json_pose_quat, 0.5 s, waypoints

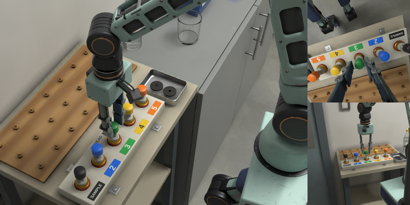R 438 87 100, 1 0 -100, 17 98 0, 35. Camera 115 690 961, 22 -62 -76, -94 -35 1
{"arm": {"position": [0.438, 0.087, 0.100], "rotation": [0.003, 0.087, 0.996, -0.002], "gripper": 0.035}}

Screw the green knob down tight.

{"arm": {"rotation": [0.003, 0.088, 0.996, -0.001], "gripper": 0.019}}
